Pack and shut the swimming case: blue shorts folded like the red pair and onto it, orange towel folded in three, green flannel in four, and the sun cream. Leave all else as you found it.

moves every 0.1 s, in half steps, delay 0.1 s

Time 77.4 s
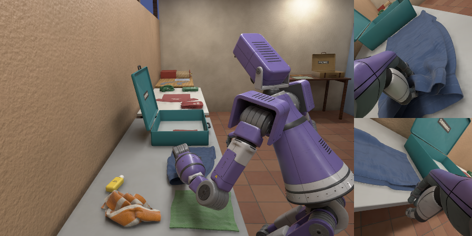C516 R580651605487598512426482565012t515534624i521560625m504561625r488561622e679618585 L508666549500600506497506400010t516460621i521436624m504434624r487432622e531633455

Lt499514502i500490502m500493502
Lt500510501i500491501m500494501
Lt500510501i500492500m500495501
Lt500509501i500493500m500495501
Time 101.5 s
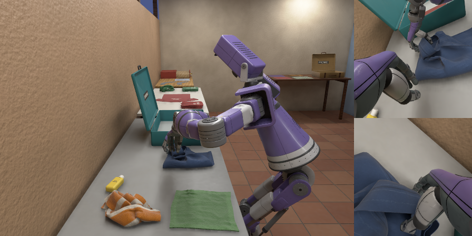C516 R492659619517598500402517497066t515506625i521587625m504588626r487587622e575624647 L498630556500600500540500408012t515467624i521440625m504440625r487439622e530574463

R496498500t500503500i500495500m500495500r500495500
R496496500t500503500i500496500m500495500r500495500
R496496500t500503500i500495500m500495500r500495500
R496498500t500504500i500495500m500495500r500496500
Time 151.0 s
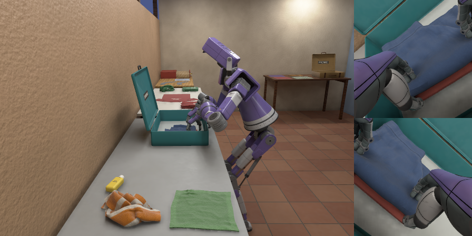C516 R531652729513599501401513490044t515517624i521577625m504577625r487577621e589639781 L530652685514599499599486491045t515483624i521423625m504423625r488423622e557610608

R498490499e500494491 L497490501e509504504
R496474500e505482485 L497474501499500502500e524506510
R497458501e510468480 L498458499e533498514
R500446500501500503500e508460479 L498446499e532488516
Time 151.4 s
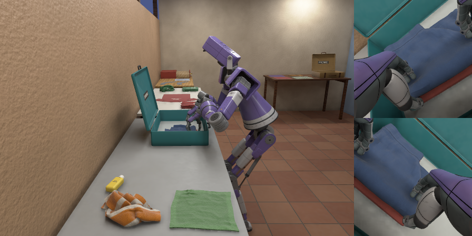C516 R531649729513599501401513490044t515517624i521577625m504577625r487577621e589638780 L529649685514599499599486491045t515483624i521423626m504423625r488423622e560611609

R498444499e507458481 L499444502501500503500e528482516
R500450500e507458486 L500452500e525476512
R500458500e509456491 L500458500e523472511
R500460500e512454493 L500458500e525470512
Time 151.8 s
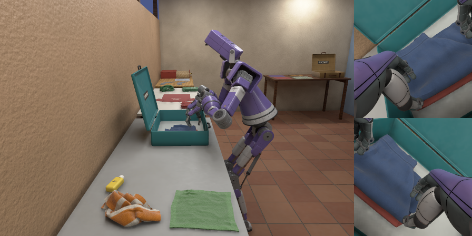C516 R530636729512599501401512490044t515517624i521577625m504577625r487577621e590629776 L529636685512599499599488491045t515483624i521423626m504423625r488423622e566607612

R500460500e513454491 L500460500e527470513
R502464501e517456493 L500464500e529472514
R502468501e520456492 L503470499e535474515
R503482499499500497500e529458492 L504484500499500497500e541478516
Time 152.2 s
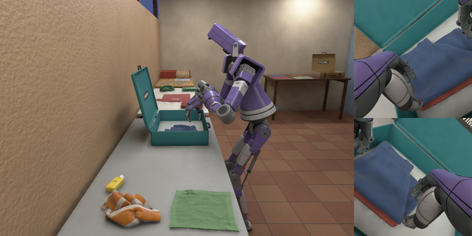C516 R530628729512599501401512490044t515517624i521577625m504577625r487577621e593619774 L529627685512599499599488491045t515483624i521423626m504423625r488423622e571601615

R504500500e522478491 L504500500500500496500e534496517
R503508499501500498500 Le515508510
L503506499
hold
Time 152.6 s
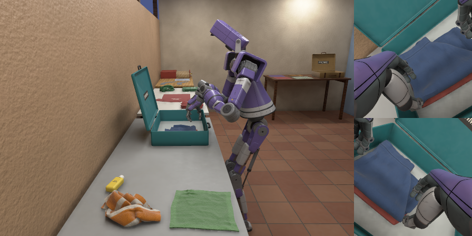C516 R531628729515599501402515490044t515517624i521577625m504577625r487577621e598614773 L530628685515599499598485491045t515483624i521423626m504423625r488423622e578599618

hold
hold
B500501500
B500503500
B501505501
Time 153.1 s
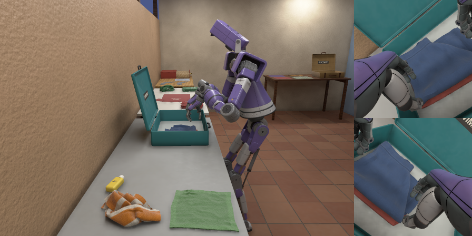C516 R531627729514599501401514490044t515517624i521577625m504577625r487577621e597614772 L530627685514599499599486491045t515483624i521423626m504423625r488423622e578599617

B501506501
B501508501
B501510501
B502512502
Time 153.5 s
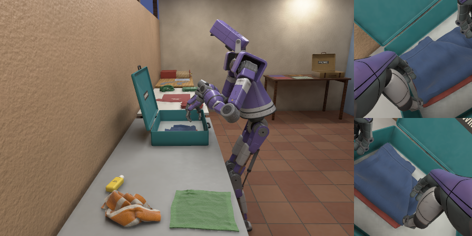C516 R530627726514599501401514490044t515517624i521577625m504577625r487577621e596614770 L529627682514599499599486491045t515483624i521423626m504423625r488423622e578599615

B502513502
B502515502
B502517502
B502519502
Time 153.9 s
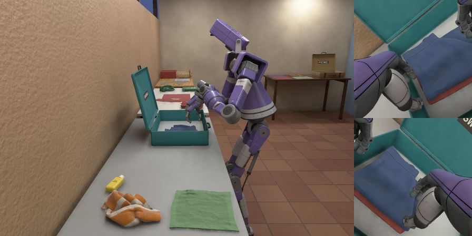C516 R529627719514599501402514490044t515517624i521577625m504577625r487577621e595614764 L528627675514599499599486492045t515483624i521423626m504423625r488423622e577599609

B503521503
B503522503
B503523503
B503524503
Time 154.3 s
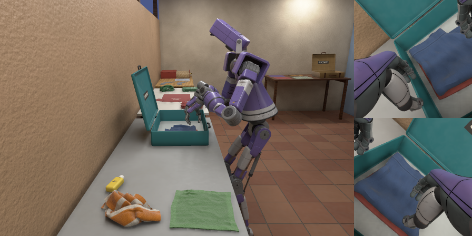C516 R528627709514599501402514489044t515517624i521577625m504577625r487577621e593614755 L527627665514599499599486493045t515483624i521423626m504423625r488423622e576599600

B503526504
B504528504
B504529504
R500500500 B504530504
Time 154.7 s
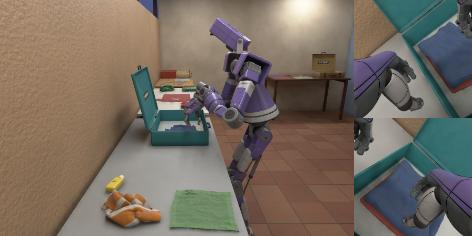C516 R526627698514599501402514488044t515517624i521577625m504577625r487577621e591614744 L526627654514599499599486494045t515483624i521423626m504423625r488423622e576599588

B504531504
B504532504
B504534504
B504535505
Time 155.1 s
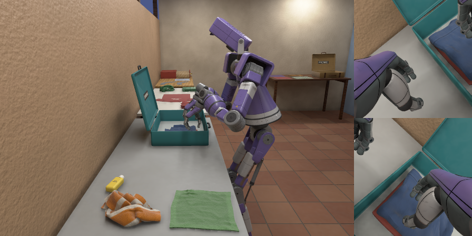C516 R524627682514599502402514487044t515517624i521577625m504577625r487577621e588614730 L525627638514599499599486495045t515483624i521423626m504423625r488423622e575599574

B505535505
B505536505
B505537505
B505538505
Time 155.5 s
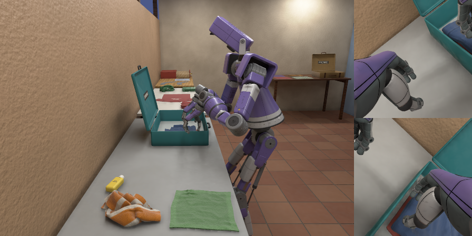C516 R522627665514599502402514485044t515517624i521577625m504577625r487577621e586614714 L523627621514599500599486496045t515483624i521423626m504423625r488423622e575599558

B505539505
B505540505
B505541505
B505541505
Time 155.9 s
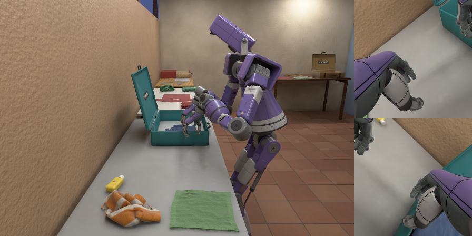C516 R520627647514599502402514484044t515517624i521577625m504577625r487577621e583614697 L522627602514599500599486498045t515483624i521423626m504423625r488423622e574599541

B505540506
B505541506
B505542506
B505541505
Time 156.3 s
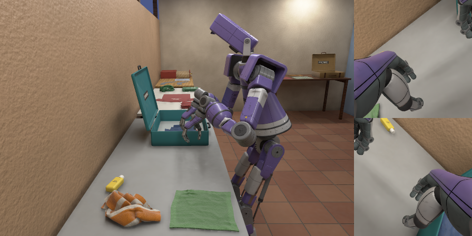C516 R518627628514599502403514482044t515517624i521577625m504577625r487577621e581614679 L521627583514599500599486500045t515483624i521423626m504423625r488423622e575599523

B506541505
B506541505
B505541506
B505542506
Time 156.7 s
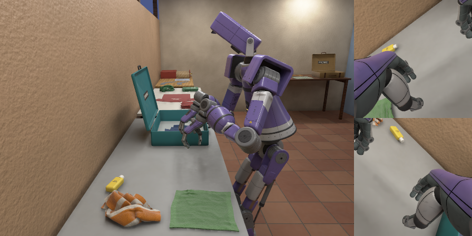C516 R517627608514599503403514480044t515517624i521577625m504577625r487577621e578614661 L520627564514599500599486501045t515483624i521423626m504423625r488423622e575599504

B505541506
B505541505
B505540505
B505539505
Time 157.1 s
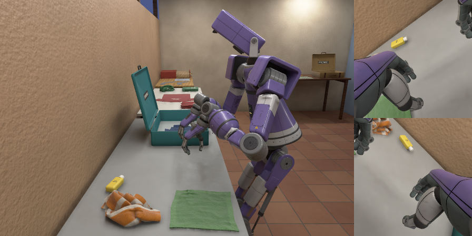C516 R516627591514599503403514479044t515517624i521577625m504577625r487577621e576614642 L520627547514599501599486503045t515483624i521423626m504423625r488423622e575599486

B505539505
B505538505
B505537505
B505537505
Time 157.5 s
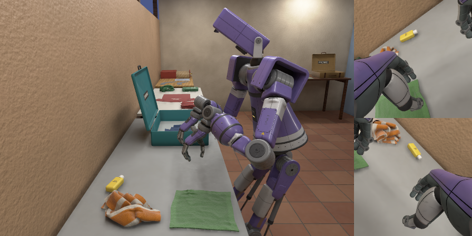C516 R515627570513599503404514477044t515517624i521577625m504577625r487577621e575614625 L520627526514599501599486504045t515483624i521423626m504423625r488423622e576599468

B505536505
B504535505
B504533504
B504532504
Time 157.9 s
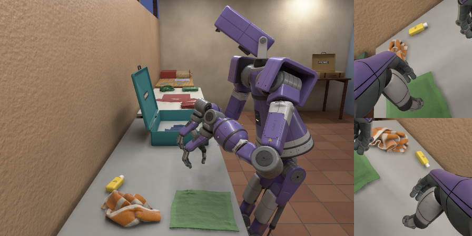C516 R514627553513599503404514476044t515517624i521577625m504577625r487577621e573614608 L520627509514599501599486506045t515483624i521423626m504423625r488423622e577599452

B504531504
B504530504
B504529504
B504527504
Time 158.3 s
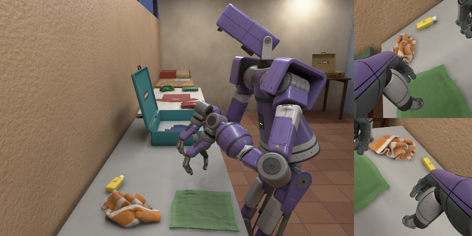C516 R514627539513599503404514475044t515517624i521577625m504577625r487577621e573614594 L520627495514599501599486507045t515483624i521423626m504423625r488423622e578599438

B503526504
B503525503
B503524503
B503522503
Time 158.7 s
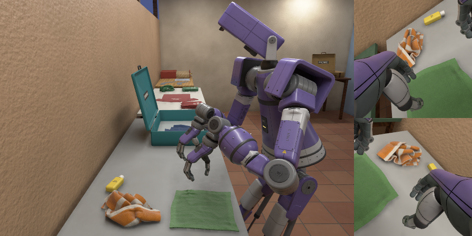C516 R514627527513599503405514474044t515517624i521577625m504577625r487577621e572614582 L521627483514599501599486508045t515483624i521423626m504423625r488423622e579599426

B503519503
B502518502
B502517502
B502515502
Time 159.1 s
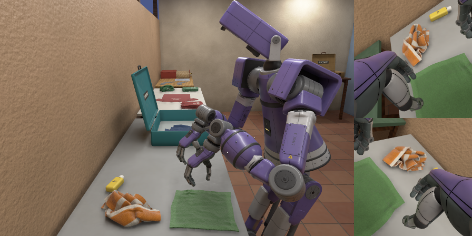C516 R514627518513599504405514473044t515517624i521577625m504577625r487577621e572614573 L521627474514599501599486509045t515483624i521423626m504423625r488423622e580599417

B502513502
B501512502
B501510501
B501508501
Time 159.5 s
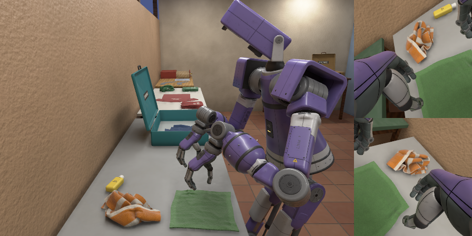C516 R514627511513599504405514472044t515517624i521577625m504577625r487577621e571614567 L521627468514599502599486509045t515483624i521423626m504423625r488423622e581599411

B501506501
B501505501
hold
hold
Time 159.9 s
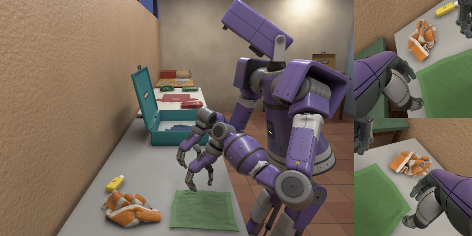C516 R514627509513599504405514472044t515517624i521577625m504577625r487577621e571614564 L522627465514599502599486509045t515483624i521423626m504423625r488423622e581599408

hold
hold
hold
hold
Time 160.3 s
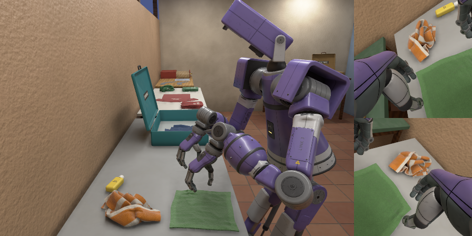C516 R514627509513599504405514472044t515517624i521577625m504577625r487577621e571614564 L522627465514599502599486510045t515483624i521423626m504423625r488423622e581599408

R502510501e504510495 L502510501e506518510
R504528502501500498500e510530489 L504528502501500498500e514550522
R504546500500500496500e511550483 L504546500500500496500e517578533
R501548498e508558479 L503548499e515586537
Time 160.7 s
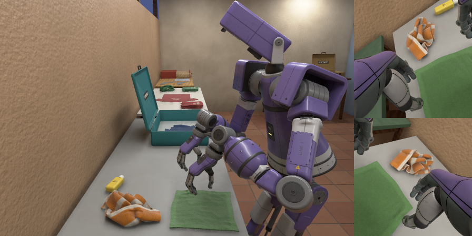C516 R515630509514599504405515472044t515517624i521577625m504577625r487577621e573617563 L522630465515599502598485509045t515483624i521423626m504423625r488423622e583604410

R498540499e505556480 L498542499499500502500e514582536
R497530501501500503500e502554479 L496530500e508576538
R496514500500500504500e500540478 L496514500500500504500e506560538
R496498500e502518483 L496498500e506530529
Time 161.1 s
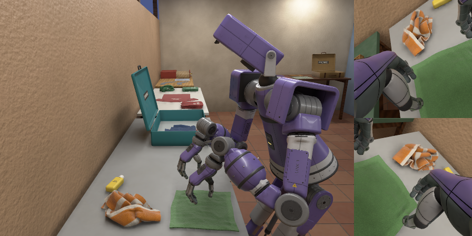C516 R515640509515599504405515472044t515517624i521577625m504577625r487577621e574629558 L522640465515599502598484509045t515483624i521423626m504423625r488423622e586622418

hold
hold
hold
hold
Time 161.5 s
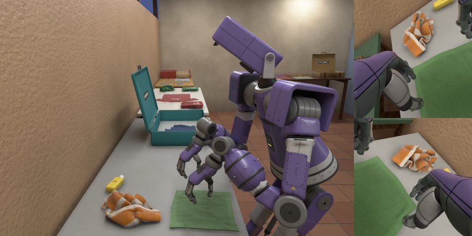C516 R514639509513599504405514472044t515517624i521577625m504577625r487577621e574632556 L521639465514599502599486509045t515483624i521423626m504423625r488423622e587626422

R462500510498512504500e469492518 L488492501500500504500t500502501i500498500m500499500r500498500
R421500521496522507500e448488519 L478480500497502510500t500503501i500497500m500497500r500497500
R402500527496528507500 L470474498498502513500t500504500i500497500m500497500r500496500
R404498524496528507500t500501500r500499500 L470474497498502513500t500502500r500498500
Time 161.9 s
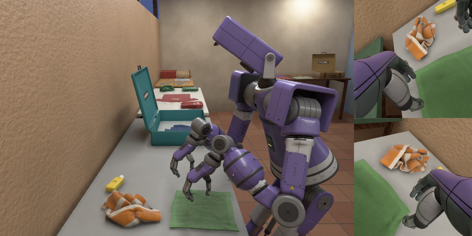C516 R503639511511599501402511482044t515517624i521577625m504577625r487577621e569630559 L518637465509600501599491509049t515485625i521421626m504421625r488421622e585625422

R407498517497530510500t500500501e447482503 L473472491499502515500t500503500i500497500m500497500r500497500
R405500516496532512500t500501500e445480504 L473470487499502515500
R412500512496532512500i500499500m500499500 L477472484497502514500t501504500i500496500m500496500r500495500
R422500504497530510500e457484483 L478474480497502514500t501502500i500498500m500498500r500498500
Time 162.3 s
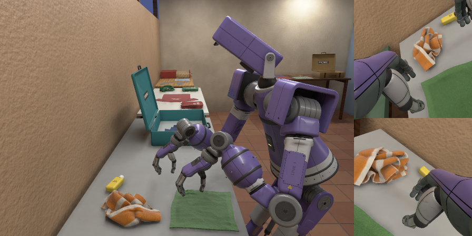C516 R483639515504600497400504505044t515518624i521577625m504577625r487577621e557627558 L512630463499600500600501507055t514488625i521418626m504418625r488417622e582624420

R427502495496528507500e449476495 L480470472499502515500t500505500i500495500m500495500r500495500
R427508491497526505500e448474492 L482470469499504515500t500502500i500498500m500498500r500498500
R428516487497522505500e450472489 L485470463500506513500t500505500i500495500m500495500r500495500
R433526483496520503500e454474484 L485468457500506513500t500503500i500497500m500497500r500498500
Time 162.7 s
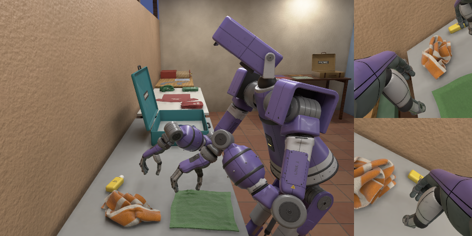C516 R467640514499600495403500525042t515518624i521576625m504576625r487576621e547622555 L507624457488599499599512505063t515492625i521414626m504414625r488413622e582621416

R437536478497518501500e455472482 L487468449500506513500t500506500i500495500m500495500r500495500
R444544473497518501500e459472480 L490470448501506512500t500503500r500497500
R450548471496518503500e466474465 L492470443499506511500t500505500i500495500m500495500r500495500
R460548469496518503500e478482454 L494474444499506511500
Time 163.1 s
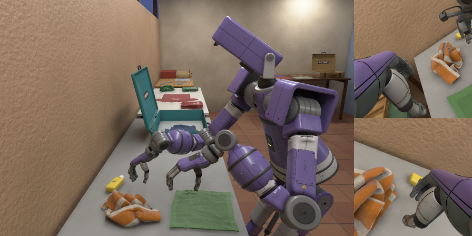C516 R453648510497600493408500538042t515518624i521576625m504576625r487576621e536616551 L504617446479598500598521500074t515497625i521409626m504409625r488408622e586617407

R478530476499510502500 L498484463500504509500
hold
R500502500 L500498500
hold
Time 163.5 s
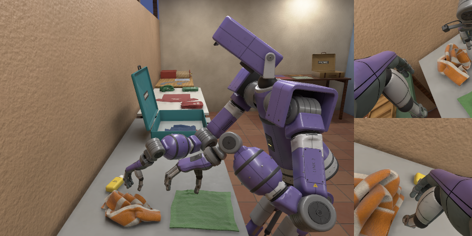C516 R449653506496600493410500544042t515518624i521576625m504576625r487576621e533613544 L504614440474597500597526498080t515501625i521406626m504406625r488405622e591613401

R498502499
R495510497
R490520497
R488526496499500502500
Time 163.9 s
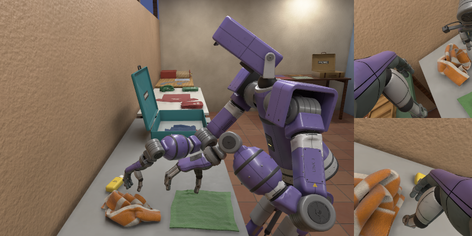C516 R448655506496600493410500544042t515518624i521576625m504576625r487576621e533613544 L504614440474597500597526498080t515501625i521406626m504406625r488405622e591613401

R487526496
R487524494501500503500
R488522492
R492520489
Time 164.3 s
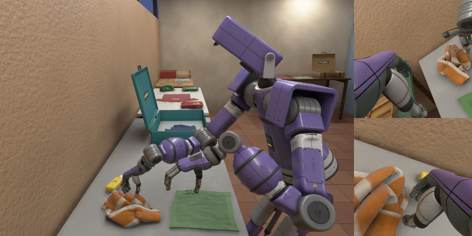C516 R445660505495600493410499544042t515518624i521576625m504576625r487576621e532612542 L503614440474597500597526498080t515501625i521406626m504406625r488405622e591613401

R492514489501502503500
R495510488
R495508488501500503500
R497510492
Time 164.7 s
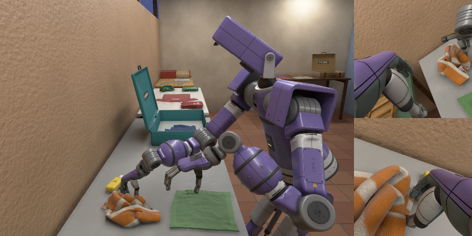C516 R444663503494600493411497545042t515518624i521576625m504576625r487576621e532611538 L503614440474597500597526498080t515501625i521406626m504406625r488405622e591613401

R497512496
R500512500t500499500
R500510500
R502510501
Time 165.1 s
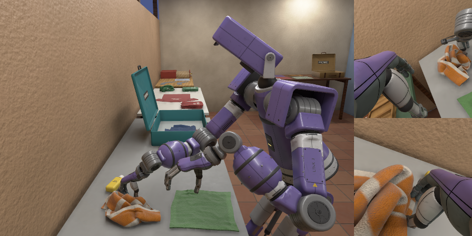C516 R443665502493600493410497544043t515518624i521576625m504576625r487576621e531610537 L504614440474597500597526498080t515501625i521406626m504406625r488405622e591613401

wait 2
R502510501502500501500t500502501i500497500m500498500r500497500
R502508501503500504500t501505500m500499500r500494500
Rt501517497i500491498m500496499
R502510501503500504500t503528493i500486497m500492498r500496500
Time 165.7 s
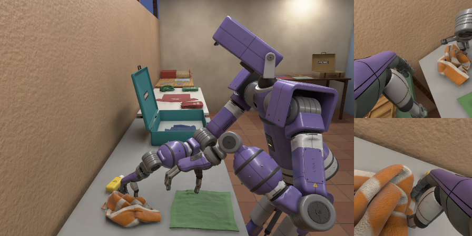C516 R443665502492599493410496544040t514519624i521574625m504575625r487574621e531611537 L504614440474597500597526498080t515501625i521406626m504406625r488405622e591613401

Rt502527492i500485496m500491498r500497500
R500506500503500504500t502518494i500488497m500492498r500495500
R500502500503500504500t501510497i499491498m500494499r500494500
R502502501503500504500i499490498m500494500r500494500
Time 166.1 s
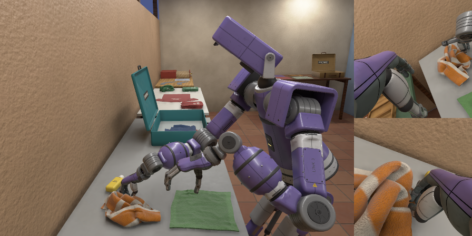C516 R443666502490599495411493544005t517544618i521562623m504566623r487568621e532611537 L503614440474597500597526498080t515501625i521406626m504406625r488405622e591613401

Rt501509497i499489497m500495500r500495500
R502504501501500503500t501511496i500488497m500495500r500496500
R503504499501500503500t501512495i500487496m500495499r500496500
R503504499503500504500t501512495r500497500
